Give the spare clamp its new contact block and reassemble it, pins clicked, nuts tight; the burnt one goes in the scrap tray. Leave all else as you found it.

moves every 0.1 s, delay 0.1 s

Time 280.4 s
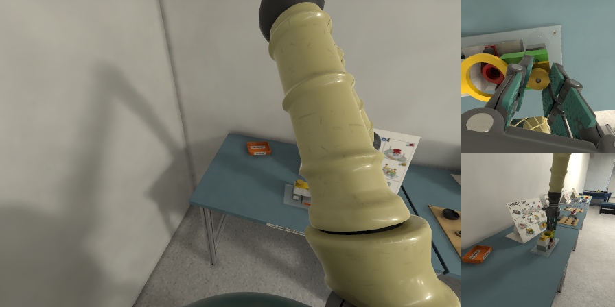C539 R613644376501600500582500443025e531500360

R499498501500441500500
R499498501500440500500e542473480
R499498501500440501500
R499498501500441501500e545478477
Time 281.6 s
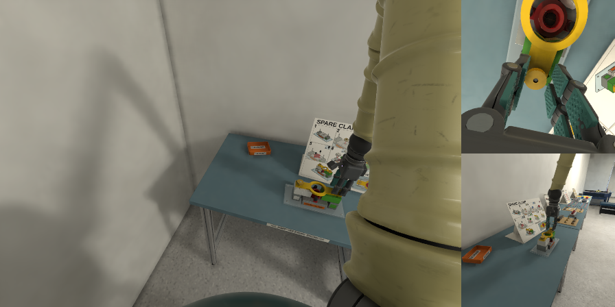C539 R613644376500600501531499595033e568480342

R498500500500553500500
R498500499500555500500e459517520
R499500499500555501500
R500500500500555501500e458524521
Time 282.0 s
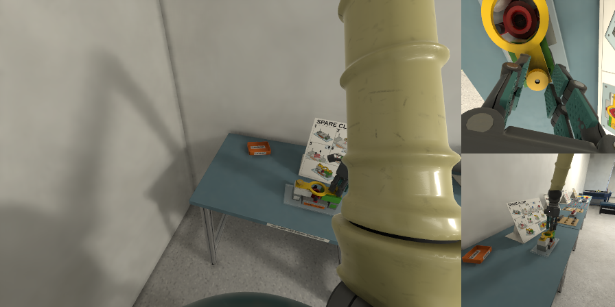C539 R613644375500600501586499551033e553485350

R500500500500555500500
R499500500500555500500e462526517
R499500499500555500500
R500500499500555500500e470526514
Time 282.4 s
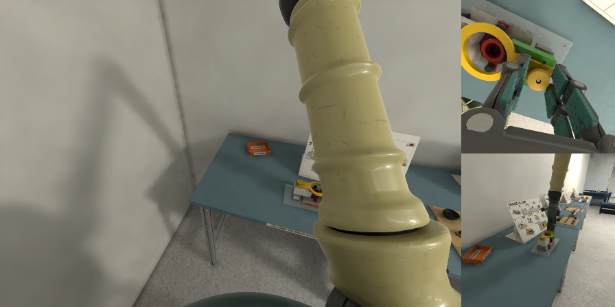C539 R613644376500600501596500471033e536495357

R500500499500555500500e473526513
R500500499500555501500e476525512
R500500499500554501500
R500500500500553500500e482522508
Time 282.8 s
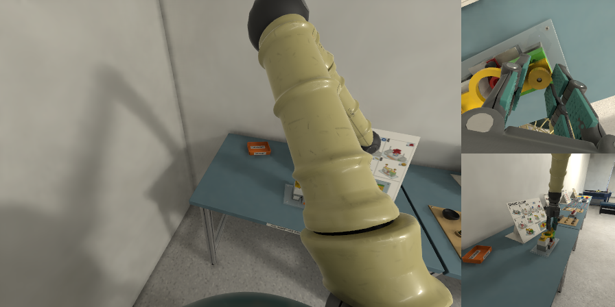C539 R613644376500600500544500410033e524507363

R499500500500552500500e481522507
R500500499500553500500
R500500499500553500500e487518506
R500500499500553500500
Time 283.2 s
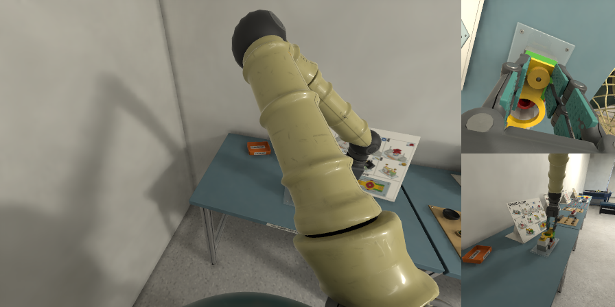C539 R613644376500600500467500406033e517515366

R500500500500552500500e488518505
R500500500500552500500
R500500499500541500489e492514504
R500500499500520500500
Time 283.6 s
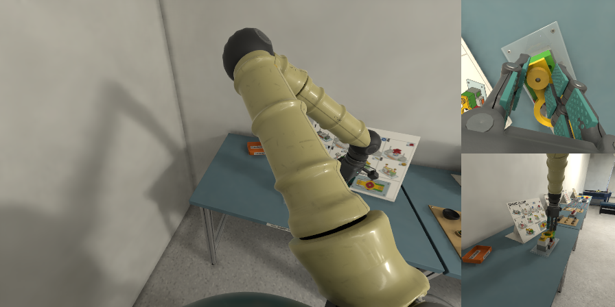C539 R613644376500600500410500456033e512522368

R499500500500505500500
R499500499500500500495
hold
hold
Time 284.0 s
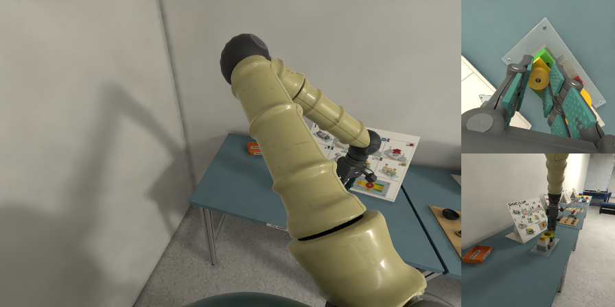C539 R613644376500600500404500473025e510524369

R499499499500478500500
R499499500500456500500e508486496
R499499500500447500500e509484495
R499498500500446500500e511483495
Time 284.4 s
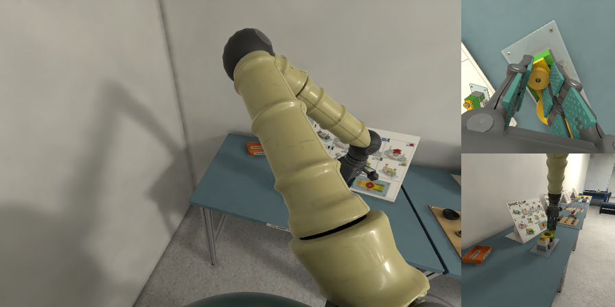C539 R613644376500600500416500445024e512521368

R499498500500446500500e512481494
R499497500500446500500e514480493
R499497500500446500500e516478492
R499497500500446501500e518478492
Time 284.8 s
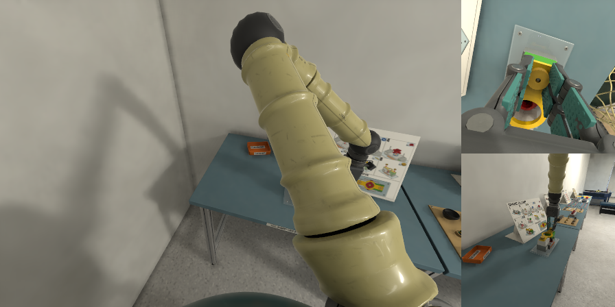C539 R613644376501600500480500402024e517514365

R499497500500446501500
R499497500500445500500e521475490
R499497501500444500500e522475489
R499496501500444500500e526474487
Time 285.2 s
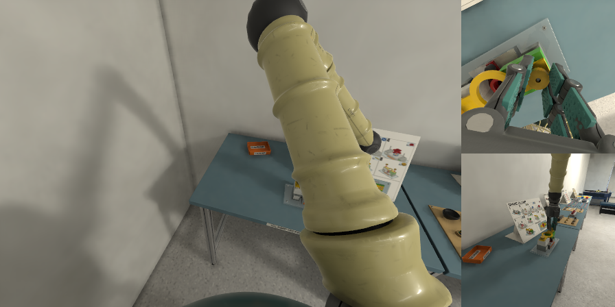C539 R613644375501600500557500418024e525505362

R499496501500444500500e529473485
R499496501500444500500e532473484
R499496501501443500500e535473482
R499496501501443500500e538474480
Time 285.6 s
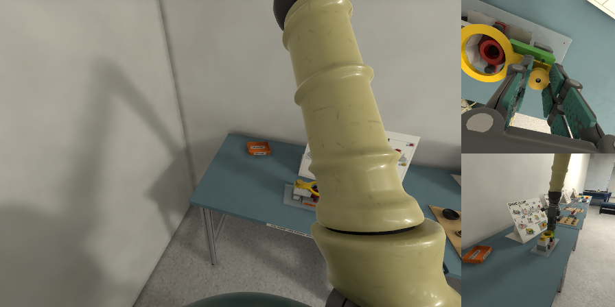C539 R613644375501600500599499486024e537494357

R499496501500444500500e541475478
R499496502500444500500e543476477
R499495502501444501500e543479477
R499495502501444501500e542481477
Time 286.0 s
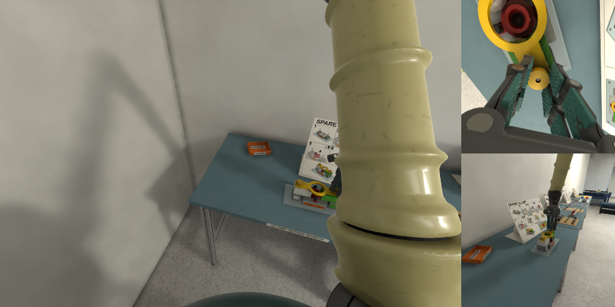C539 R613644375501600499577500564024e554485349

R499495502501458501500e532486482
R499495502501480501500e516492490
Re505496495
hold
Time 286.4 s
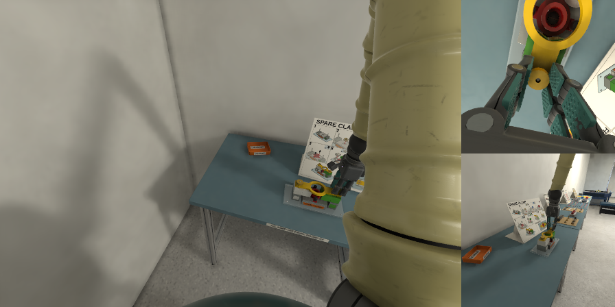C539 R613644375500600500529500596024e566480343

hold
R499497501
R499494501
R499489501
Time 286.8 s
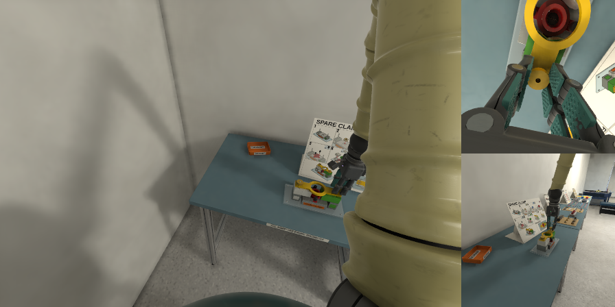C539 R613643375500600500528500596024e566480343

R499485501
R501488497500509500500
R504495491500522500500
R507502486500535500500e485506509
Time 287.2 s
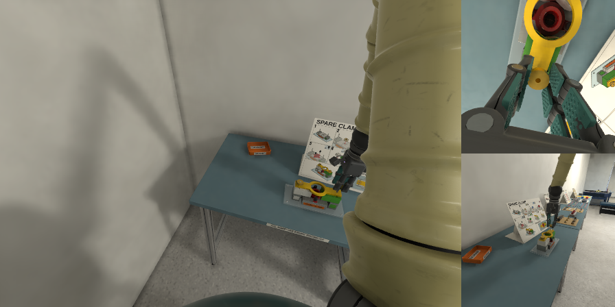C539 R614638375500600500533500594024e563477341

R510507481500546500500e483512515
R511510478500552500500e485516518
R511512477500554500500e488519520
R511514477499553500500e490521521
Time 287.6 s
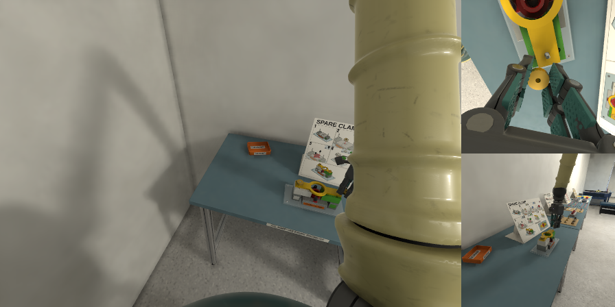C539 R617641368500600501583499556024e557481345

R511516478500553500500e494523521
R511517479500553500500e497524522
R510518478500553500500e501525521
R510521478500553500500e507526520
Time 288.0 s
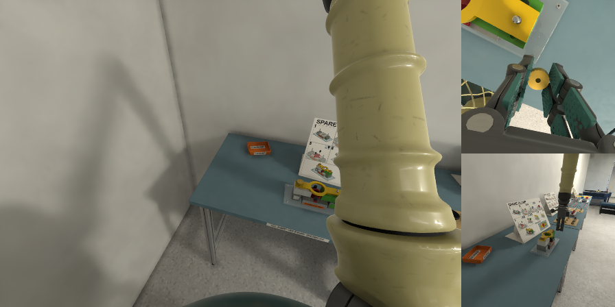C539 R622648359500600500598500479024e554491355

R511525478500552500500e513527520
R509527482500544500500e518525517
R506528487500532500500e521521513
R503523492500519500500e518517509
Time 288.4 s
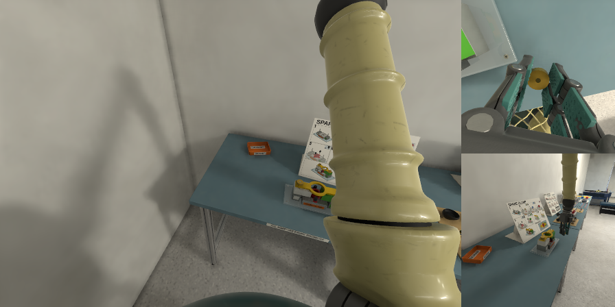C539 R627658350500600500558500419024e559502363

R501516496e513512506
R499509499e508507503
R499505500e504505502
R499503500e503502501
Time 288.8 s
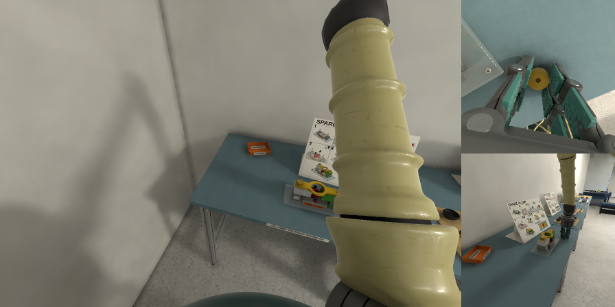C539 R628666348500600500543500410024e565507366

Re502501500
hold
R500500499
R500500499500501500514
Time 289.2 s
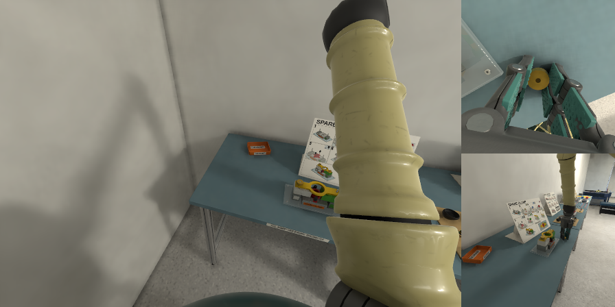C539 R628667348500600500544500410024e566508366

hold
hold
hold
hold
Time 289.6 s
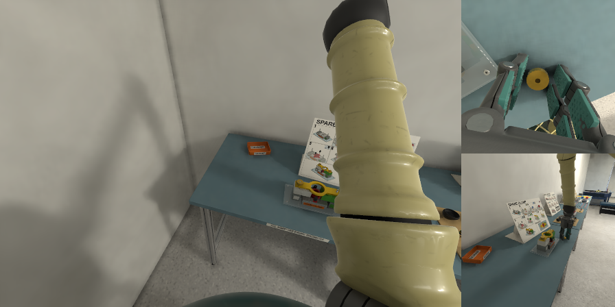C539 R628667348500600500543500410039e566508366

R500496500
R500492500
R499488500
R499485499
R497481501500503500500e483490495
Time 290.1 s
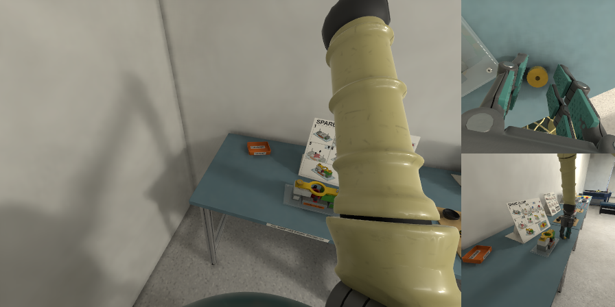C539 R628664348500600500543500410039e564506365

R494476504500509500500e473490495
R487474510500519500500e460492497
R480474515500531500500e449497498
R475477518500538500500e444502499
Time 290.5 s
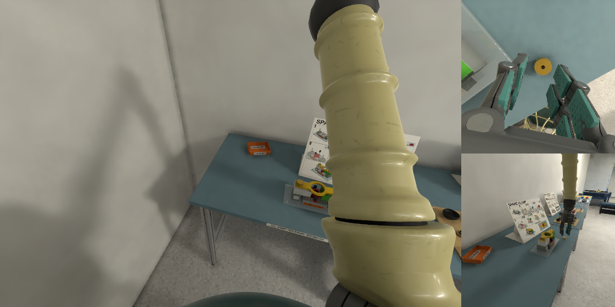C539 R625655350500600500529500404039e553501363

R474482520500540500500e445506498
R474485520500541500500e448509498
R474488520500541501500e451511497
R473489520500541501500e454511496
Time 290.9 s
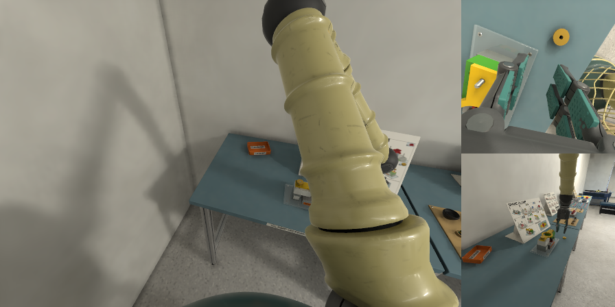C539 R614646358501600500472501404039e529504362

R473490520500542500500e455513494
R473491521501542500500e457513493
R473492520501542500500e460514492
R474493520500542501500e462514492
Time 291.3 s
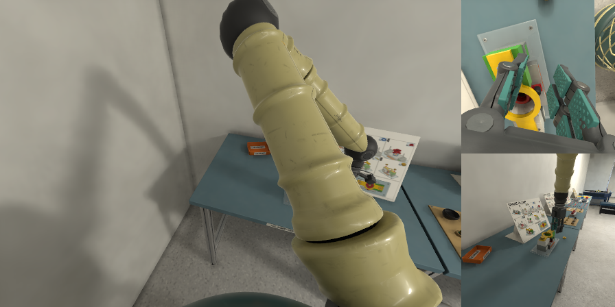C539 R603642367501600500421501438039e509509360

R474493520500542501500e464514491
R474493521500542500500e466514490
R473494520500542500500e467514489
R473495520501542500500e469515489
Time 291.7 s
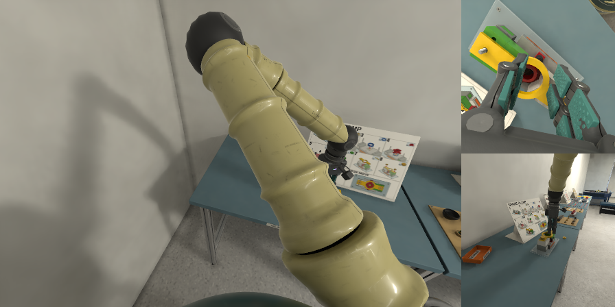C539 R592639376501600500400501496039e492516355

R474495520501542500500e471515489
R476496519500539500500e477511490
R481498514500529501500e491497492
R489499508501517500500e503488494
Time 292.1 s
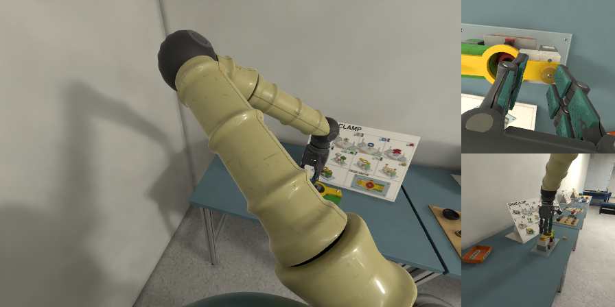C539 R580637385501600500416501554039e480522350

R496498503501508500500e504489496
hold
hold
hold
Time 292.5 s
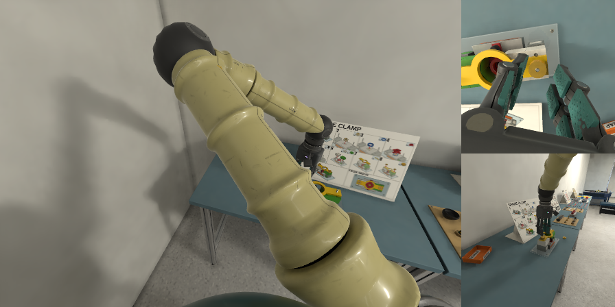C539 R577636387500600501426500567039e480518349

R501510499
R501519498
R500521499
R500516500e502510507
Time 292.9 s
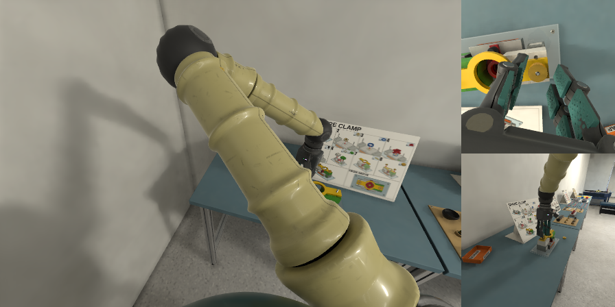C539 R578640387500600501426500567039e481520351

R500508499
hold
hold
R500500500500500500476
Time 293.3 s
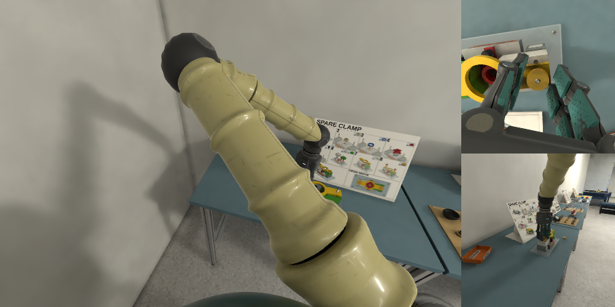C539 R578645387500600501426500567039e482522352

hold
hold
hold
hold
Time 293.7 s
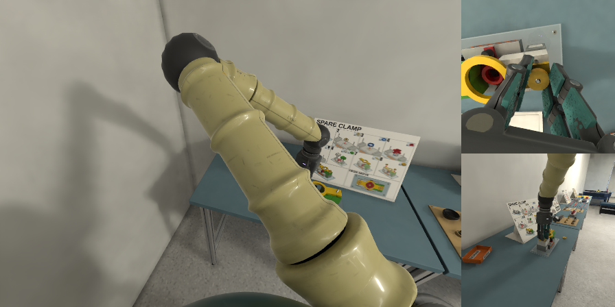C539 R578645387500600501426500567025e482522352

hold
R499499500500477500500
R499499500500455500500e508488499
R499499500500447500500
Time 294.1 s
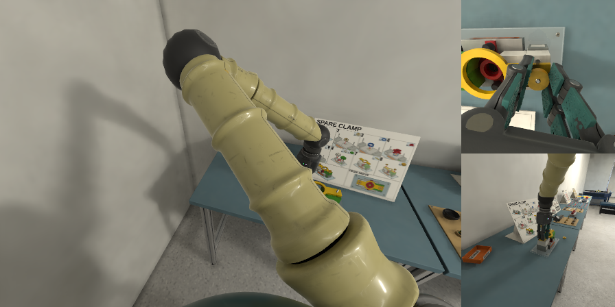C539 R578645387500600501413500549024e483521352

R499499500500447500500e512486499
R499499500500447500500
R499499500500446500500e514483498
R499499500500446500500
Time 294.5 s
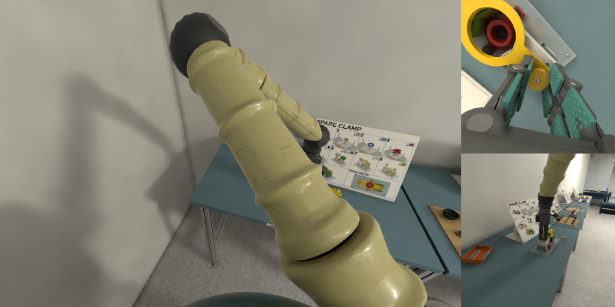C539 R578645387501600501404501473024e488515352

R499499500500447500500e517482498
R499499500500447500500
R499498500499446500500e520480497
R499498500499446500500e522480497
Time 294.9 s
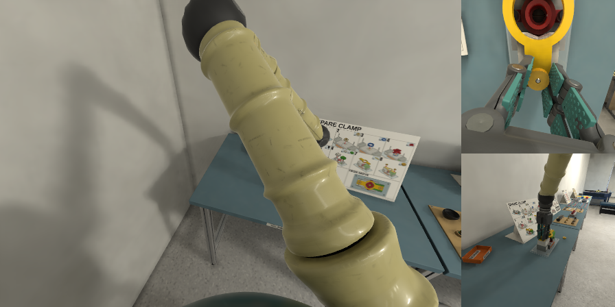C539 R578645387501600501453501412024e495507351

R499498501500445501500e525478497
R499498501500444501500
R499498501500444500500
R499498501500444500500e536474493
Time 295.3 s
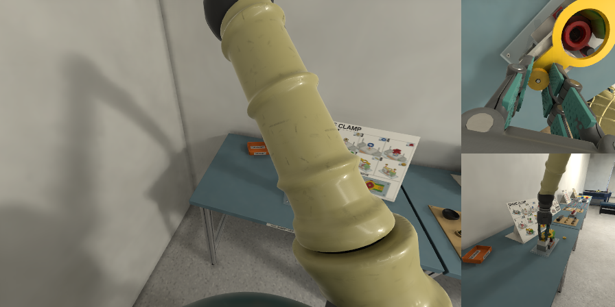C539 R578645387501600500532500405024e505498350

R499498501500444501500
R499498501500444501500e542476493
R499497501500444501500
R499497501500444500500
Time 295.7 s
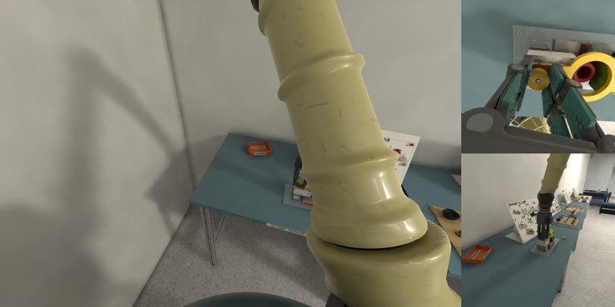C539 R578645386501600500592499460024e521488348

R499497501500444500500e546481491
R499497502501444501500e544484491
R499497502501444501500
R499497502501444500500
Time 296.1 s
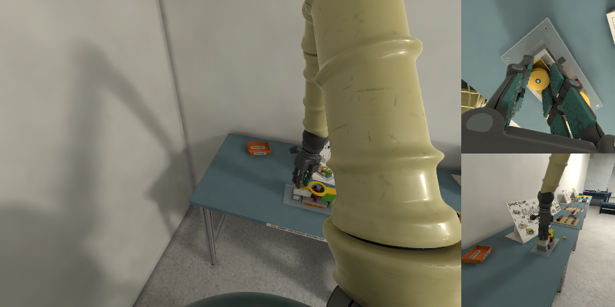C539 R578645386501600500591500541024e539481345

R499497502500444500500
R499496502500444500500
R499496502501444501500
R499496502501457501510e529496492
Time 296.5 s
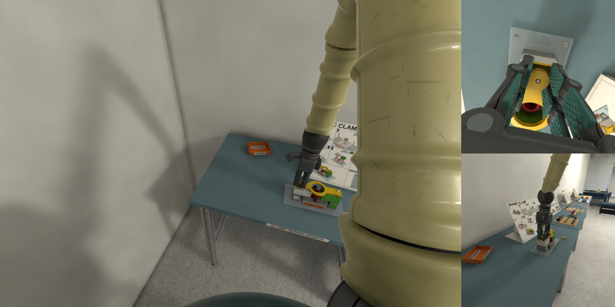C539 R578645386501600500530500595024e555478342

R499496503501479501508e513498496
R498497502e505498498
R500500499e504500499
R501500500500514500500e495501501
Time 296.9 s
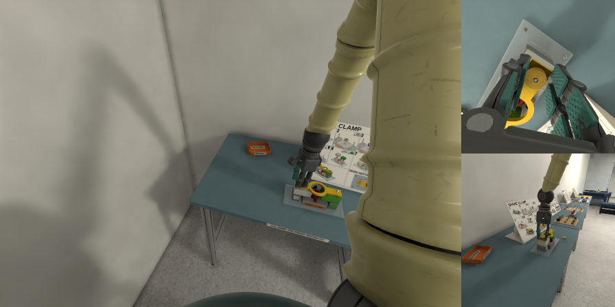C539 R578645387500600500501500600032e563477340

R501500500500537500500
R498500499500553500500
R498500499500559501500e462505507
R499500499500559501500
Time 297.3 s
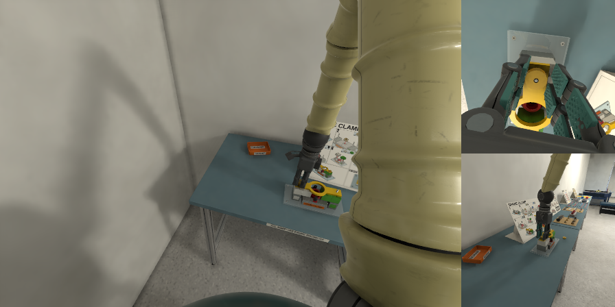C539 R578645387500600500556500583032e556477341

R500500500500559500500
R500500500500559500500
R500500499500559500500e455515509
R499500499500558501500
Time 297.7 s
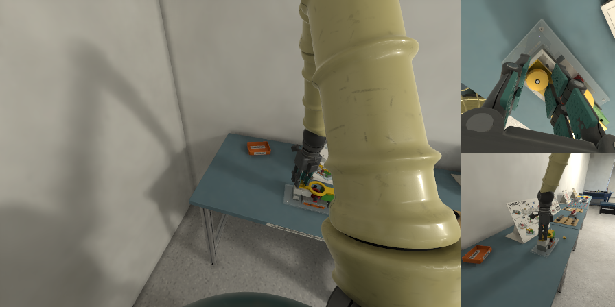C539 R578644387500600501600500509032e538481344

R499500499500558501500e453521508
R500500499500559500500
R500501499499559500500
R500500499500558500500e460526507
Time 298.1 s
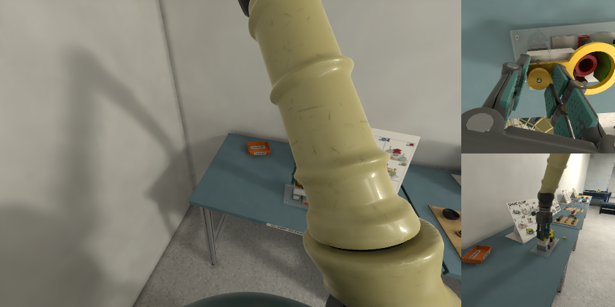C539 R577644387500600501570500429032e517490348

R500500500500557500500
R500500500500556500500e468525505
R500501499500554500500
R500501499500554500500e476523503
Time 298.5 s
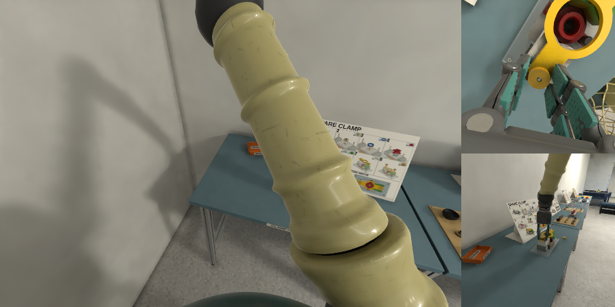C539 R578645387500600500493500400032e502501350

R500500499500554500500
R500500500500553500500e480521503
R500499500500553500500
R500500499500554500500e484519502
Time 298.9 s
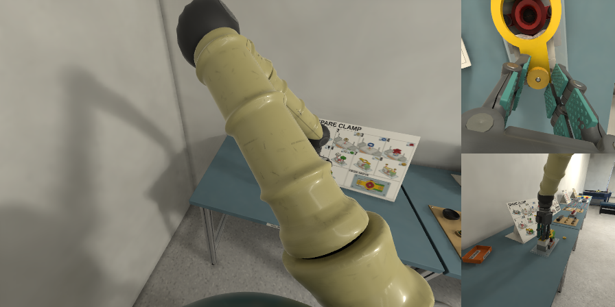C539 R578645387500600500424500435032e492510351

R500500499500554500500
R500500500500554500500e486518502
R500500500500553500500
R500501499500552500500e490515502
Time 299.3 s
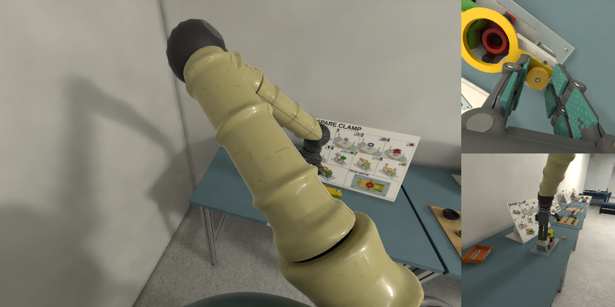C539 R578644387500600500401500510032e486517352

R500500499500552500500
R500500500500551500500e488513500
R500500500500548499489
R499500500500530500500
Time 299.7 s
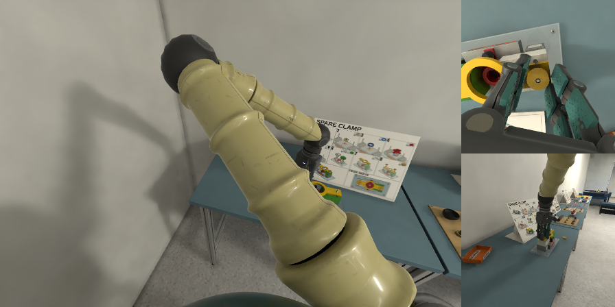C539 R578645387500600500435500576032e481523352

R500499500500511500500
hold
hold
R499500499500500500495
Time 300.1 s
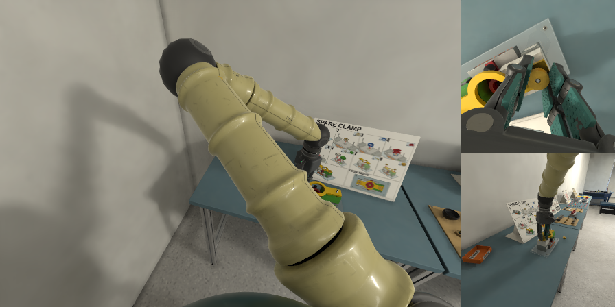C539 R578645387500600500450500587025e480525352

hold
hold
R499500500500478500500e502497500
R499499500500457500500e505492499
R499499500500448500500e508488499
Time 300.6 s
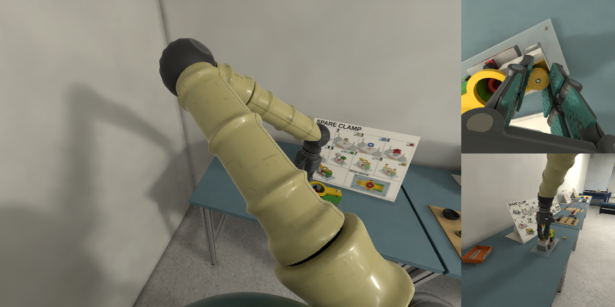C539 R578645387500600500440500580024e481524352

R499499500500448500500e509487499
R499499500500448500500
R499499500500448500500e511485498
R499499500500448500500
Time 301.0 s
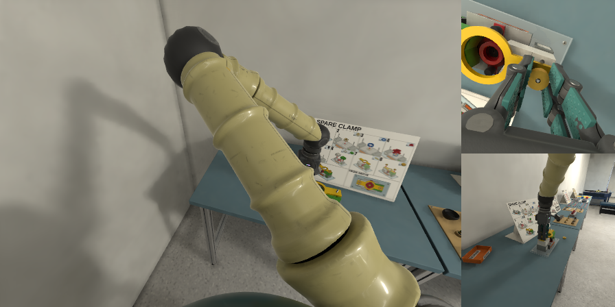C539 R578645387500600500401500517024e485519352

R499499500500447500500e512484498
R499499500500446500500
R499499500500446500500e516482498
R499499500500446500500
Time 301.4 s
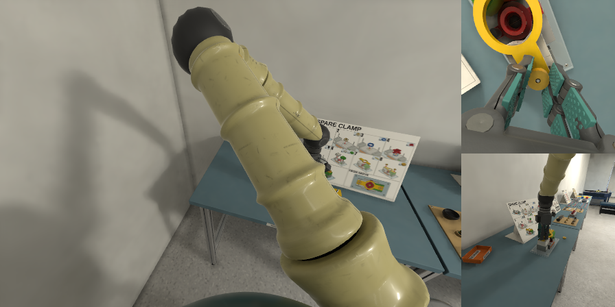C539 R578645387501600501418501442024e490512352

R499499500500446500500e519480497
R499499500500446500500
R499499501499445500500e525478497
R499499501499444500500e528477496
